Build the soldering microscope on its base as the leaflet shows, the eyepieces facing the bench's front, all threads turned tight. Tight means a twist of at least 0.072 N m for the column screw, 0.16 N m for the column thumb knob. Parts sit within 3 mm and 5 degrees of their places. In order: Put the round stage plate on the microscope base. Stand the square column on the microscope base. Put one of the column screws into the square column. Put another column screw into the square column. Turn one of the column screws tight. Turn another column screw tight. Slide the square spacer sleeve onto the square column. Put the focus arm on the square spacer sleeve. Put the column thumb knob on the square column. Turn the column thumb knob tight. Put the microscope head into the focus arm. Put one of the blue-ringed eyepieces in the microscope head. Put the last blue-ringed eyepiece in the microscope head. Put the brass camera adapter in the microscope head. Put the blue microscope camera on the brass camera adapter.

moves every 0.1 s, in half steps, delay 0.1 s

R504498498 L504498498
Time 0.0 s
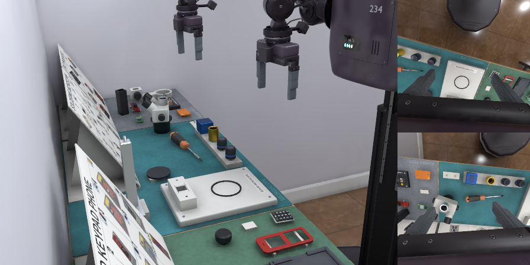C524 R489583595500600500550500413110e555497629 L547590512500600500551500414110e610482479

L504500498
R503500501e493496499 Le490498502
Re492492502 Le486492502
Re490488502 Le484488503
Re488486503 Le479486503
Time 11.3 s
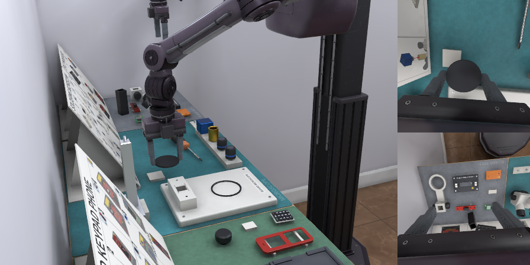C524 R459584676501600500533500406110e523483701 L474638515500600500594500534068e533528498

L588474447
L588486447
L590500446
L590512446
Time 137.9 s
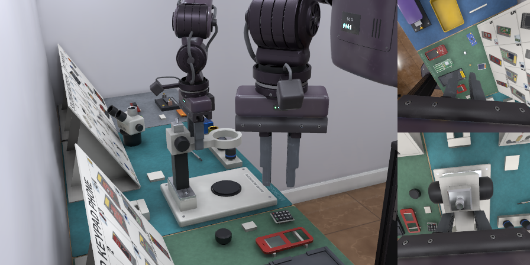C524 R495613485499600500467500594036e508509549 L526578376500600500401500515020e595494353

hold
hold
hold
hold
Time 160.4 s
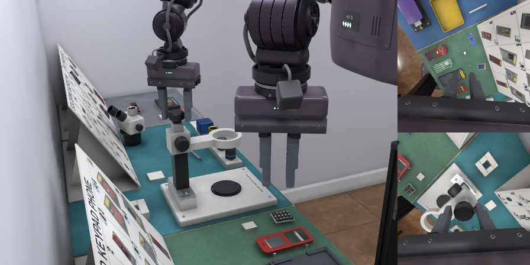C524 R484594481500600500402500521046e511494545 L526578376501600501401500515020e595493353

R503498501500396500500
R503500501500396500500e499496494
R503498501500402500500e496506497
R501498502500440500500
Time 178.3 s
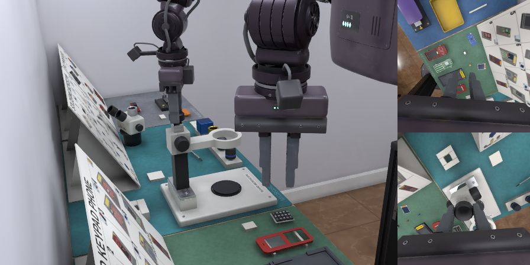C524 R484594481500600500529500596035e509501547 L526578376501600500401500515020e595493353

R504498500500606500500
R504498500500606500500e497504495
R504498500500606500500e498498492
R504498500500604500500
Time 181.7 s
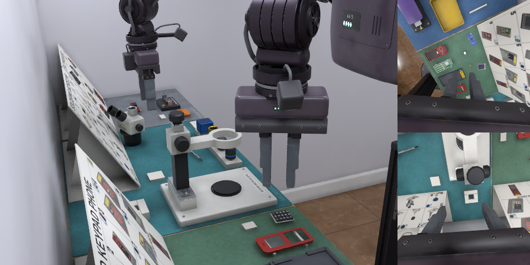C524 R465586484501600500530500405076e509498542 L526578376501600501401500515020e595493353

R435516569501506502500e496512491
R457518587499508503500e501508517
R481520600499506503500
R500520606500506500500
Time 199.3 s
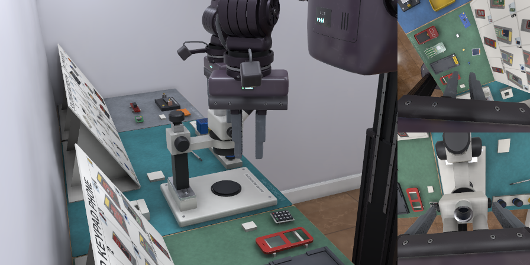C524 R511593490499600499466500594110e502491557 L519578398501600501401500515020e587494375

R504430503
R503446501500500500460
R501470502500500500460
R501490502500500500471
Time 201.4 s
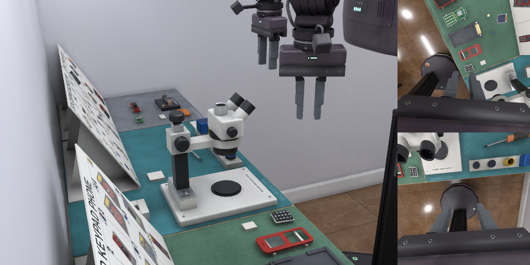C524 R544577529498600499467500595050e540484599 L550577436500600500401500516020e618494412

hold
hold
hold
R508496507
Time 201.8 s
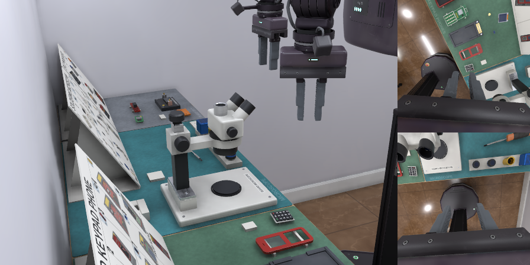C524 R543577528499600500467500595050e541484599 L550578435501600501401501516020e619494413

hold
hold
hold
hold
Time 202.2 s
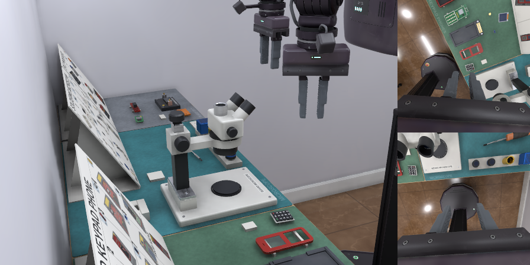C524 R544577529498600499467500595050e541483600 L551577436500600500401500516020e619494412

R498504501
R492522506500506496500
R479542512500512491500
R465564515500518487500
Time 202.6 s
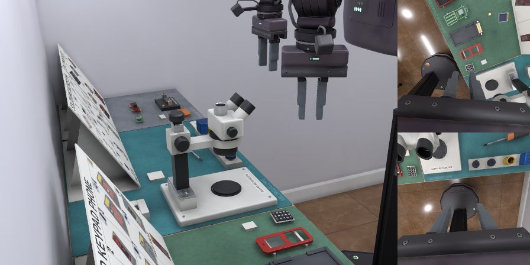C524 R543579529500600500469500595050e540485600 L551578436501600501401500516020e619494413

R456580514500522482500
R452586516500524482500
R454584515500522482500e478550491
R457584516500522482500
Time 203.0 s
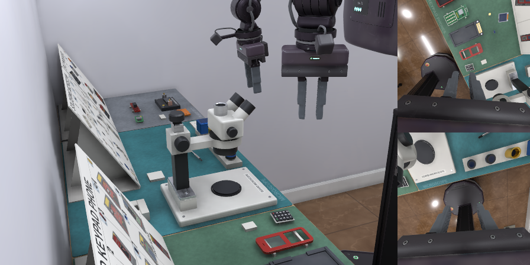C524 R533596531513599499485502599050e534496600 L551578436501600501401500516020e619494413

R457582516501524484500
R457582516501524484500
R453584513500522482500e483576475
R456584514501522484500e486576471
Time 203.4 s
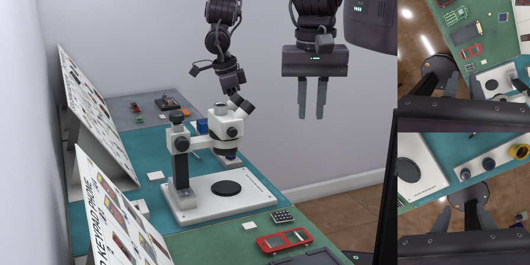C524 R523615534526596497503502600050e530508596 L551578436500600500401500516020e619494412

R463580511502520486500e491570462
R481566507500514491500e496552469
R502548504
R507522501500502500500
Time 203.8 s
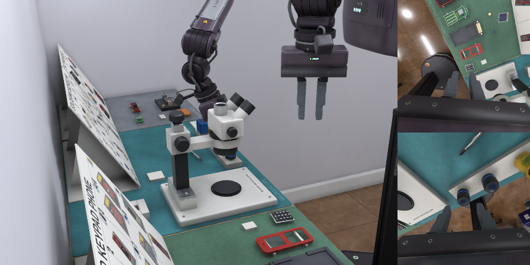C524 R515633537537593494517500598050e528523590 L550578436501600500401501516020e620494412

hold
hold
hold
R506516499
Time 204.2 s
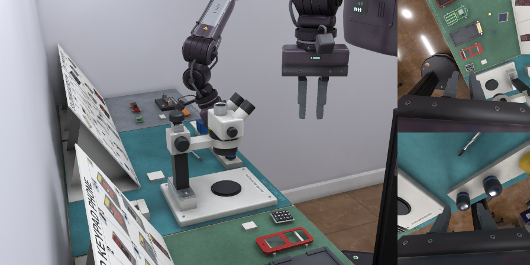C524 R516636537537593494518499598050e528525589 L551578436500600500401500516020e620494412

R512534497498500501500
R514538498
R513532498
R511520499
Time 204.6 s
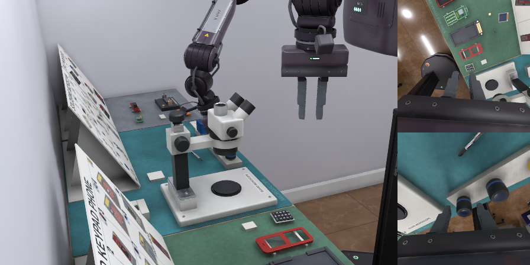C524 R518642536537593493518500598050e528529588 L551578436501600501401500516020e620494413

R505506502
hold
R501498502500500500460
R501498502500500500460
R503498501500500500460
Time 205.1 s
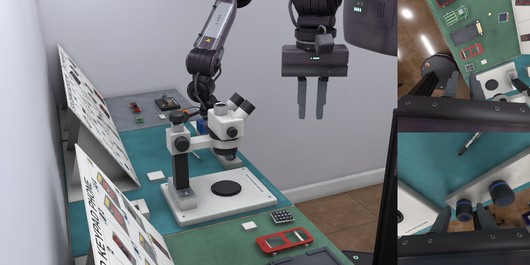C524 R519645536537593493518500598050e529531588 L551578436500600501401500516020e620494412

hold
hold
R501498502501500502464
hold
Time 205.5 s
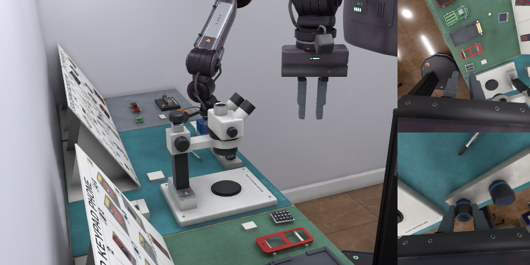C524 R519645536537593493518500598031e529531588 L551578436500600501401500516020e620494412

hold
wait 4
R502472504
R504446500498500501500
R517430494496500506500
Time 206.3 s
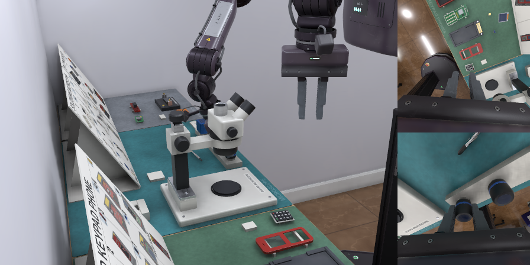C524 R518642536536593494518500598031e528529589 L551578436501600501401500516020e620494412

R533424486496500511500
R552426475493500519500
R566432466490500525500
R571434462489500528500e509466529
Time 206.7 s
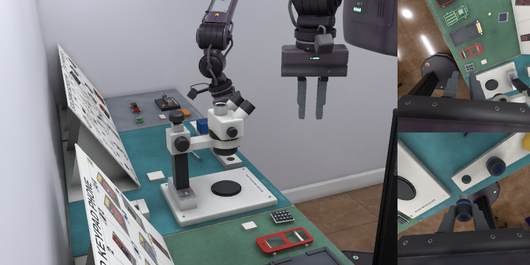C524 R525627532528596490518505598031e529520599 L551578436501600501401500516020e620494412

R567432459491500527500e505464506
R560430454490500529500e502466490
R549426445488500530500e500462476
R533422438490500529500
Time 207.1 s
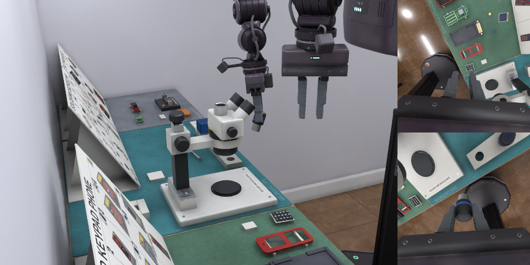C524 R539611523505598482516517597031e531512603 L551578436501600501401500516020e619494413

R517420432490500529500
R501422428490500529500
R489424426490500529500
R479424424490500529500
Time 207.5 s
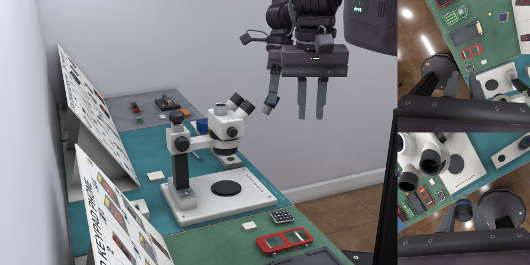C524 R543594508483595474510528595031e531502591 L551578436501600501401500516020e619494413

R477432429491500527500
R473464448493500519500e512476455
R473494471496500511500
R481504489
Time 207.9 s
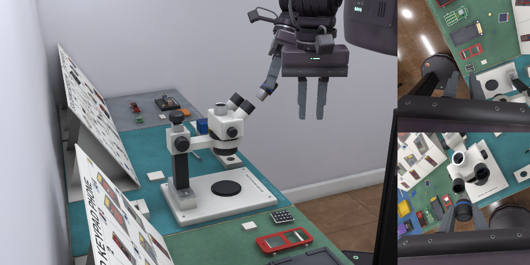C524 R537581491465588468504536593031e534494577 L551578435500600501401500516020e619494413

hold
hold
hold
hold
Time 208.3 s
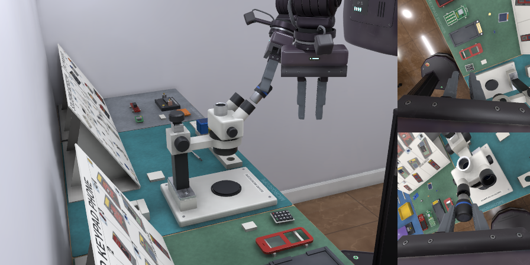C524 R535582490464587467504536593031e534495577 L551578436501600501401500516020e619494413

hold
R496502502
R492506502502500499500
R489512501
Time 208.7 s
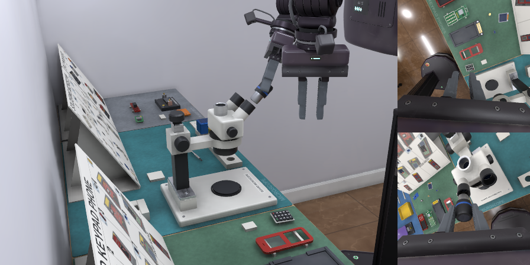C524 R535582490464587467504536593031e534495576 L551578436500600501401500516020e619494412

R485518496
R480520496
R483518497
R491510500498500501500
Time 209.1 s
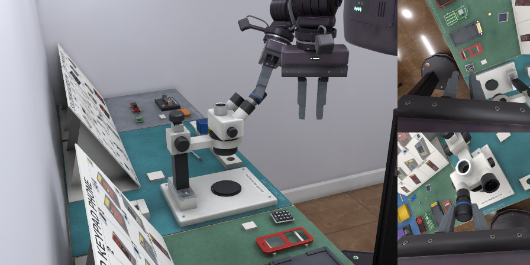C524 R531586489465588468504535593031e533497576 L551578436500600501401500516020e619494413

hold
hold
hold
R501500502500500500514
hold
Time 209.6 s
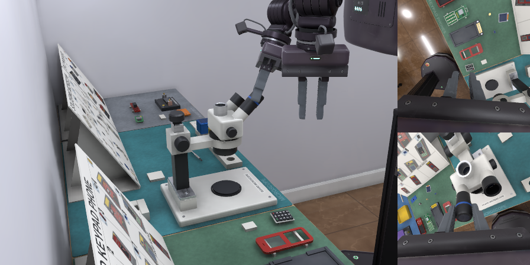C524 R530587489464588468504536593031e533498576 L551578436500600501401500516020e619494413

hold
hold
hold
hold
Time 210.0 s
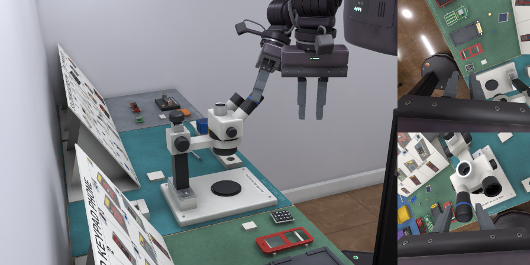C524 R530588488464588468504536593045e533499576 L551578436501600501401500516020e619494413

hold
R502498504
hold
R502498504
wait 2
R510476513
R518454525501500497506
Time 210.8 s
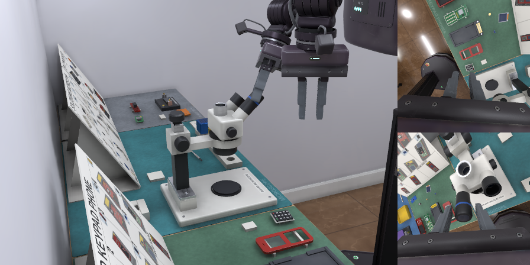C524 R530587489464588468504536593045e533498576 L551578436500600501401500516020e619494412

R510450548503500492500
R494460571505500487500
R475478587507500481500e505500599
R460498597507500477500e511512601
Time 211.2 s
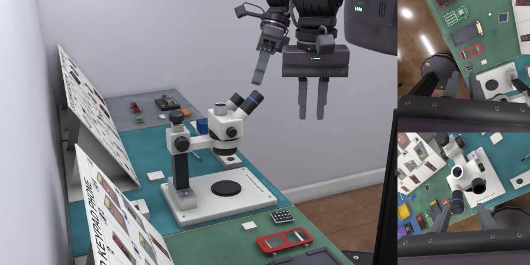C524 R531578498469590469506534594051e534494588 L551578436500600501401500516020e619494412

R456518598509500473500
R461534594509500473500
R465552585509500473500
R471566578511500472500
